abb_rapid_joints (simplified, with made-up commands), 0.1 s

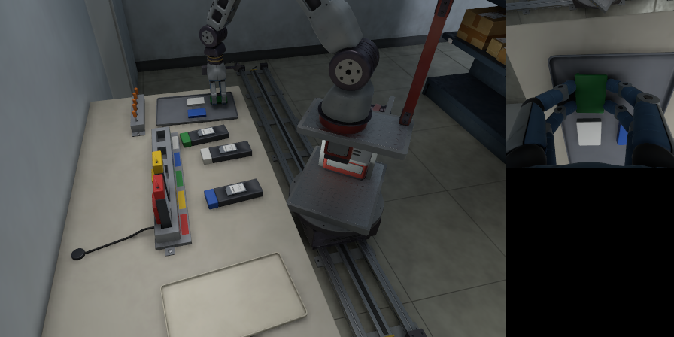R joints 92 36 116 0 28 -127, 268 -491 21, 0 0 -100, 82 57 0, 41, tips 18 -26 146, 18 31 146, -18 29 146, -18 -28 146. Torso joints 389. Base. Camera 1335 142 744, -68 -31 -66, -42 91 0
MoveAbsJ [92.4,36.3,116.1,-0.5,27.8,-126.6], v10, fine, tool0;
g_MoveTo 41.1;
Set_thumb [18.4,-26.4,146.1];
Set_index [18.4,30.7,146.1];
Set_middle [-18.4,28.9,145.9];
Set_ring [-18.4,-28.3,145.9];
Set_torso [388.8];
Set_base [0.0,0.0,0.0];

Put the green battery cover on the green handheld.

MoveAbsJ [89.1,33.8,117.7,-0.5,28.7,-123.7], v150, fine, tool0;
g_MoveTo 26.4;
Set_thumb [18.3,-8.2,139.5];
Set_index [18.4,3.8,137.9];
Set_middle [-18.4,2.1,136.8];
Set_ring [-18.4,-3.1,137.4];
Set_base [0.2,0.1,0.0];
